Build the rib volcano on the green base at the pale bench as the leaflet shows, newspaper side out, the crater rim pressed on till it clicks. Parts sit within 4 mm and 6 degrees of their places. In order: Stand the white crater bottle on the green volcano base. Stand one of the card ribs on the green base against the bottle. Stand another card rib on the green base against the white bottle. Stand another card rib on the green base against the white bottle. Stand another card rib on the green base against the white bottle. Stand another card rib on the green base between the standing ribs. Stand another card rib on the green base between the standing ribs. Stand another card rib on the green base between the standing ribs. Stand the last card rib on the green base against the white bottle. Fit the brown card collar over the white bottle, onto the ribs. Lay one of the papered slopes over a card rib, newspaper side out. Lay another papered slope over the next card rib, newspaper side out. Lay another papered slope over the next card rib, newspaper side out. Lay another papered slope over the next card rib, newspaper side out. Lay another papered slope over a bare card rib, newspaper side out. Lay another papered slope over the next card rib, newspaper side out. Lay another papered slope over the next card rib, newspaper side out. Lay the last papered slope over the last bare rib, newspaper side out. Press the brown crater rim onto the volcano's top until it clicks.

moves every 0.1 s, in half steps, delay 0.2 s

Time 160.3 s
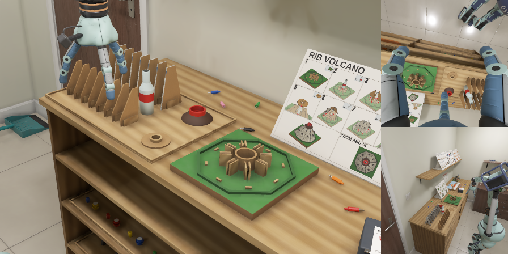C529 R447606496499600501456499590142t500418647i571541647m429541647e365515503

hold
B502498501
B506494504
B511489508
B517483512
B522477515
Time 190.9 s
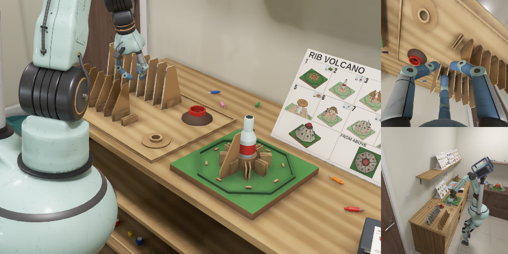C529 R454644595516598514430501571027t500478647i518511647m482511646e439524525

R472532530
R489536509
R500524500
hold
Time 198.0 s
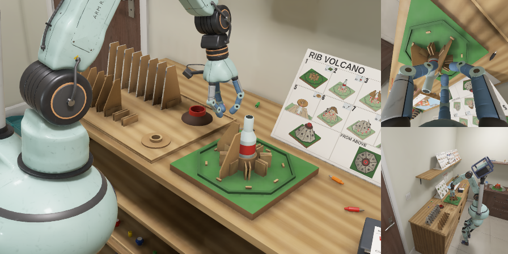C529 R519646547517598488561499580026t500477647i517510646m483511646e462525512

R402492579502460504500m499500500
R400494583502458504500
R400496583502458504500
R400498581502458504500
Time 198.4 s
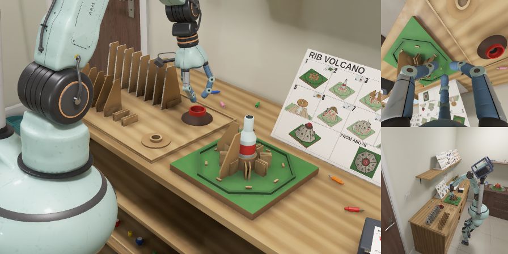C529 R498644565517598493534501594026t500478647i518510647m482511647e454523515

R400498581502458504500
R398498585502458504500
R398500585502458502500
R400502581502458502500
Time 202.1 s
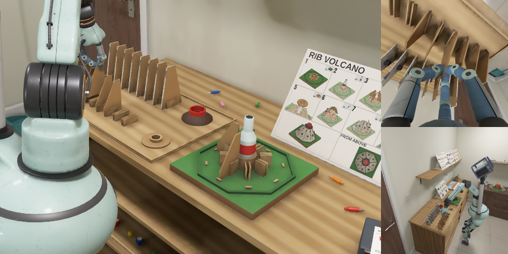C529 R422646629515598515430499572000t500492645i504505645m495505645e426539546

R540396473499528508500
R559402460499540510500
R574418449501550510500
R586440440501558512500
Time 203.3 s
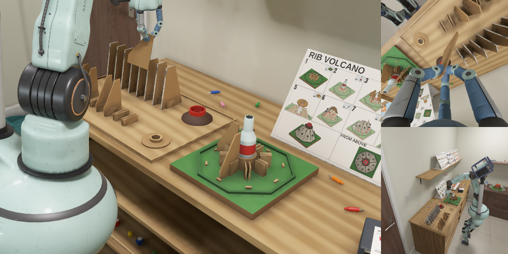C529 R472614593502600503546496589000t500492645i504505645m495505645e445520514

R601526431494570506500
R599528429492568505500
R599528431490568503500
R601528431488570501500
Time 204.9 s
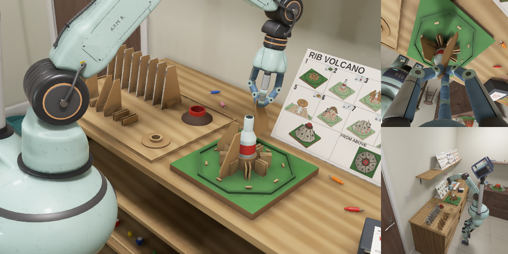C529 R548640537484598485571501430000t500492645i504505645m495505645e487541513

hold
hold
hold
hold
R500508506496498500500
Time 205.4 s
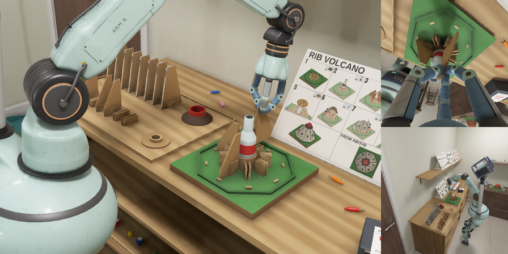C529 R549643537484598485570500429000t500492645i504505645m495505645e488542513

R501516508494496502500
R502520506494498504500
R502520502
R500524500
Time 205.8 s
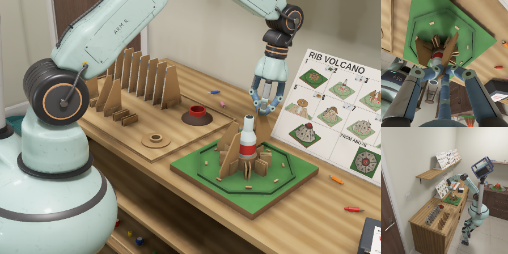C529 R549645538483597482571499430000t500492645i504505645m495505645e490545515

R498524498
R496524498500498502500
R498526498
R500526500500500500500
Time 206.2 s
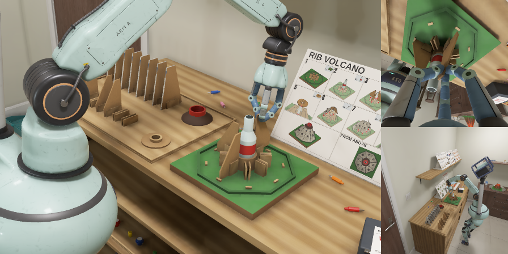C529 R549651538483597481572499430000t500492645i504505645m495505645e492547516

R500522500
R498516498502500498500
R496514498502500496500
hold
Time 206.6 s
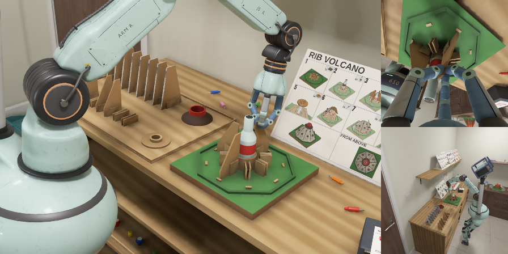C529 R548656538483597481572499430000t500492645i504505645m495505645e493549517

R500502500
hold
hold
Rt500527481i469480469m532480469
R500500500t500510495i488492492m513492492
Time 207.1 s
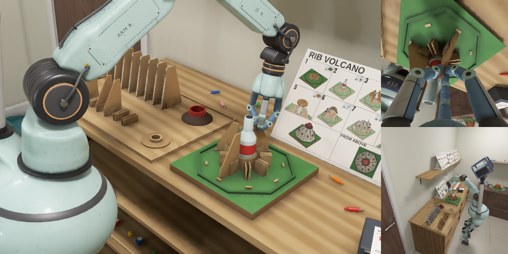C529 R548656537484597482572499430000t500491646i504505645m495505646e492548516

Rt500499500i501500500m499500500
R502496502t500497500i502501500m498501500
R506480506t500496499i504502499m496502499
R507460511t500489500i510505500m490505500
R491444517502500500500t500489500i512505500m489505500
R468440528502500498500t500494501i509503501m492503501
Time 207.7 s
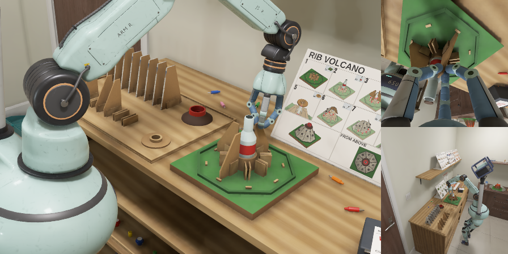C529 R549652539484597482572499430011t500485646i510508645m490508646e492547516

R441448544504500496500
R416462560506500494500
R401474569506500494500
R397484573506500494500
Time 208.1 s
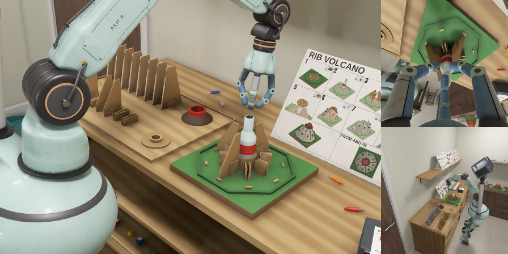C529 R537641548488598485572499430026t500478647i518511646m482511646e480537517

R394490575508502495500
R394494575508502495500
R392498575508500495500
R392502575508500495500
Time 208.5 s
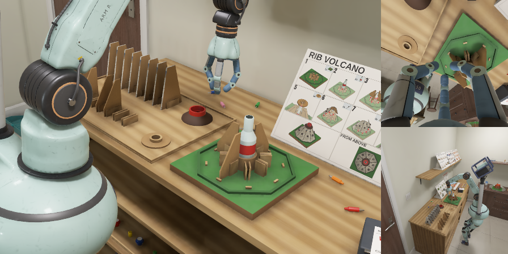C529 R514638565493599490571498430026t500479647i518511646m482511646e467529519

R392504575508500495500
R392504577508500495500
R394506575510500497500
R392506577510500497500
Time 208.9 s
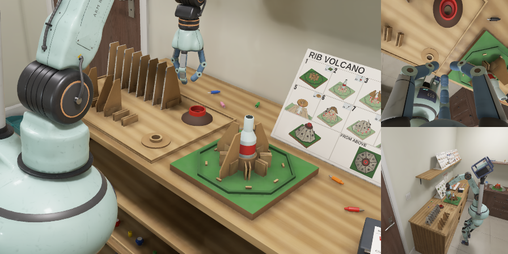C529 R491639581498600495571498430026t500479647i518511646m482511646e456527522

R392506577508500495500
R396506575508502495500
R392508577508502495500
R394508575508500495500
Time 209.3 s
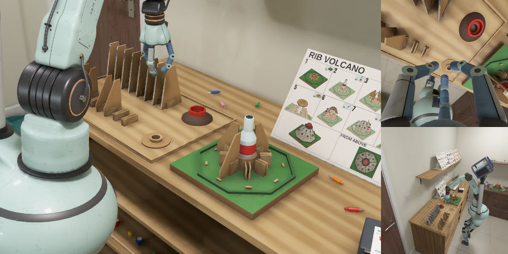C529 R467640598503600501571499429026t500479647i518511646m482511646e447528529

R394508575510500495500
R394510575510500495500
R392510575508500495500
R397512573508500495500
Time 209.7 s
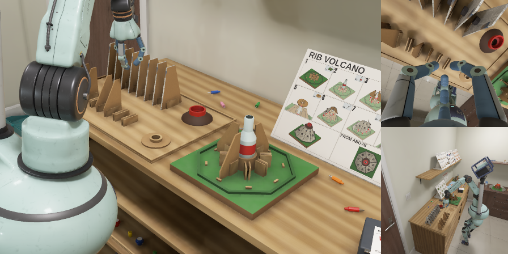C529 R444642615508599507570499429026t500479647i518511646m482511646e438532538

R401514569508500495500
R409516562508500495500
R422518553506500496500
R441522542506500498500
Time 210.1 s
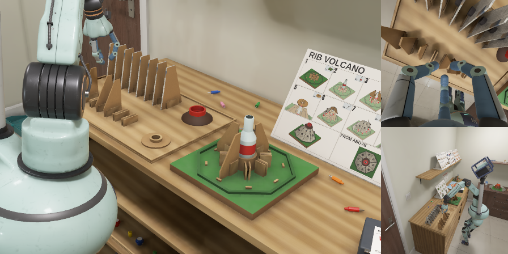C529 R422645631513598512570499429026t500479647i518511646m482511646e426541548

R466530526504500498500
R489534509
R500522500
hold
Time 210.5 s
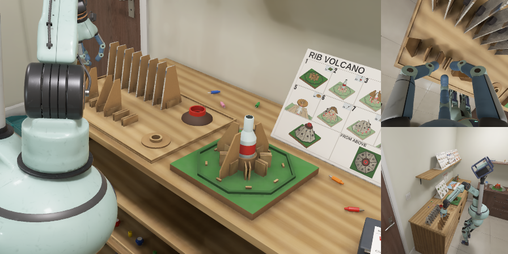C529 R414651637515598514570499429026t500479647i518511646m482511646e421548554

hold
hold
hold
R500516502t500505500i497498500m504498500
R500530504
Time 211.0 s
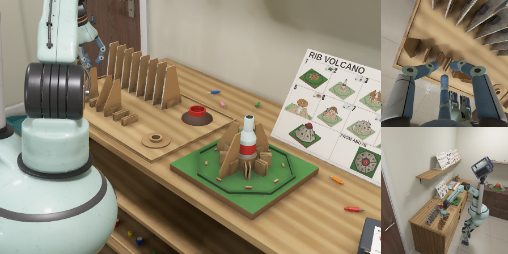C529 R414652637515598515570500429026t500479647i518511646m482511646e421548554

R500534504t500505500i496498500m504497500
R500528502t500505500i496498500m504497500
R500522500t500505500i496498500m504497500
R500514500t500505500i496498500m504498500
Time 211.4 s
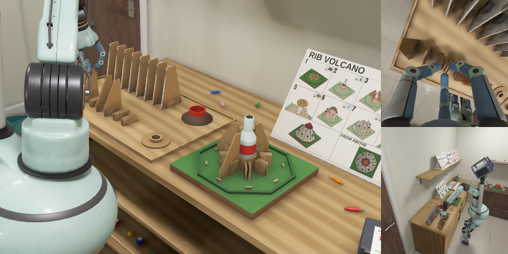C529 R414658637515598514570500429017t500484647i515509646m486508647e421551556

R500506500t500505500i496498500m505498500
Rt500501500i496497500m501500500
Ri496497500m499500500
R500498500i495497499
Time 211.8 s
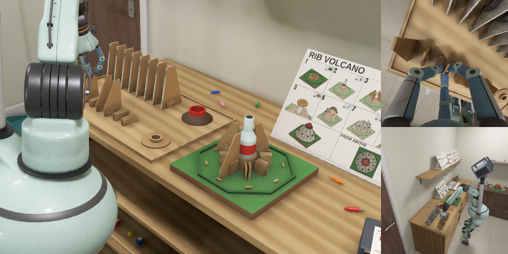C529 R414660637515598514570500429007t500489647i511507647m490507647e421552557

R500486500i495496499
R500472500t500503499i498498499m502498499
R500454500t500517490i483489487m519488487
R502438498500498500500t500530479i469481469m534480470
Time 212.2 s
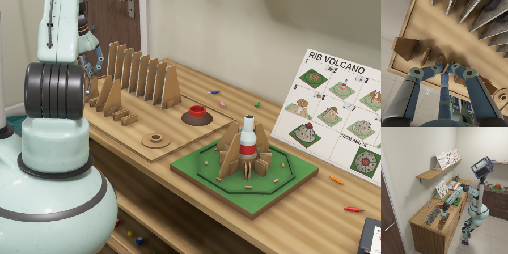C529 R414658637515598515570500429006t500488647i507505647m489507647e421550556

R511422491500496500500t500536470i462476455m538477458
R521412481500494500500
R543408465498488500500t500534473
R562414450496482502500
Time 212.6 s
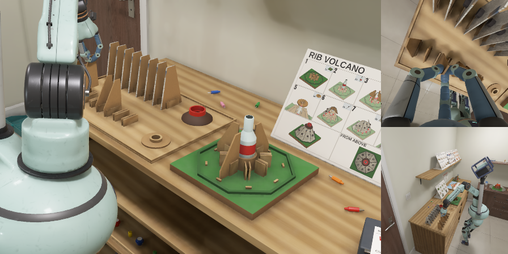C529 R416644636514598515572500430000t500491645i504505645m494505644e423542549

R575430437496476502500
R583446432494472500500
R591460426494472500500
R596470423496470502500
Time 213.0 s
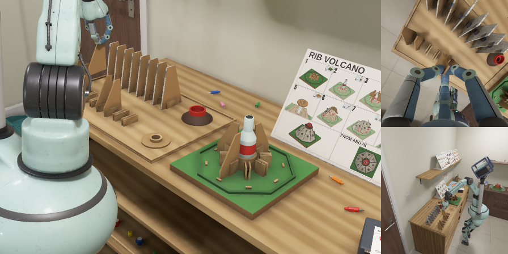C529 R429626624511598516582500442000t500492645i504505645m494505644e432528533

R596474423496470502500
R596476423496470500500
R596478421496470500500
R594480420496470500500
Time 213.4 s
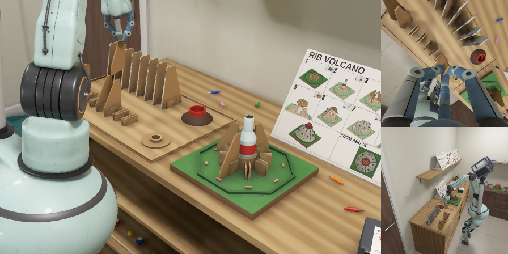C529 R450619607506599516593500462000t500492645i504505645m494505644e440520517

R596478421496470500500
R596478423496470500500
R596478423496470500500
R598478421498468500500
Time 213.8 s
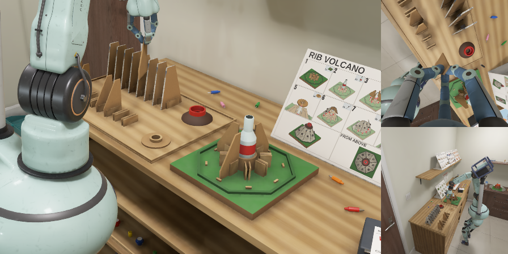C529 R470614590502599516599500485000t500492645i504505645m494505644e443516504

R596478421498468500500
R596478423498470500500
R596478423498470500500
R596480423498470500500
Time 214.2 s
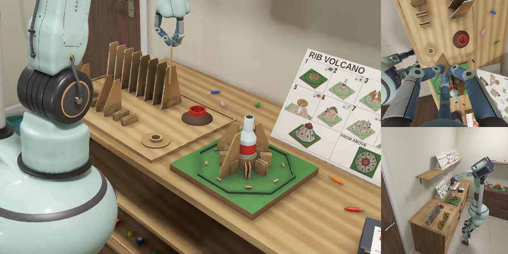C529 R491609572497599516600501509000t500492645i504505645m494505644e444515498

R596480423498470500500
R598478421500470500500
R596478423500470500500
R596482423500470500500
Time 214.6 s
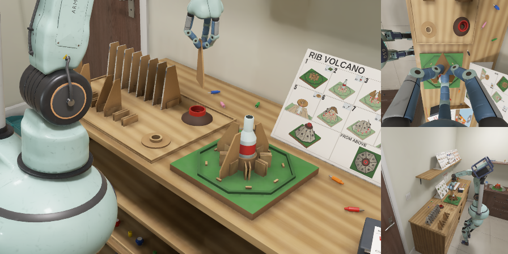C529 R512604555493598516595502532000t500492645i504505645m494505644e450516497

R598488421500470500500
R598500421500470500500
R593528426500470500500
R585554432502472500500
